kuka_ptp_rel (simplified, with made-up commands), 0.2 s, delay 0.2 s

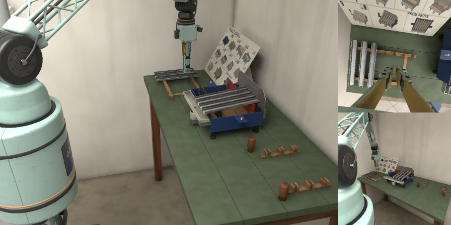R joints -45 59 77 -1 44 43, 693 655 121, 0 -2 -100, 3 -100 2, 11. Torso joints 227. Base. Camera 337 -987 795, 13 86 -49, 99 -17 -3

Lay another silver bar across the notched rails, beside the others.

PTP_REL {A1 -2.05, A2 2.91, A3 -5.46, A4 -0.01, A5 2.56, A6 2.06}
